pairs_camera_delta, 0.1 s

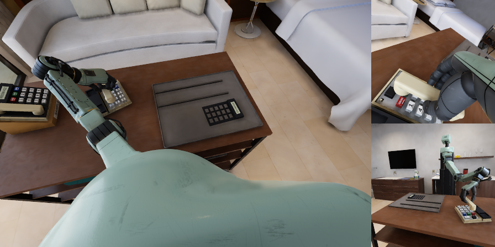R -417 -186 814, -8 35 93, 86 -45 25, 31, tips 19 32 148, 31 81 149, 9 82 149, -13 51 67. Base. Head -20 60. Camera 1527, 0 -49 -87

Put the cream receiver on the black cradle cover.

position x=-48 y=+15 z=-8 rotation rx=+0.0 ry=-1.2 rz=-1.1 grip=-15 thumb thumb_x=+1 thumb_y=+17 thumb_z=-5 index index_x=-1 index_y=-9 index_z=-2 middle middle_x=+0 middle_y=-9 middle_z=-3 ring ring_x=+0 ring_y=+0 ring_z=+0 | base forward=+0 left=+0 turn_left=+0.0
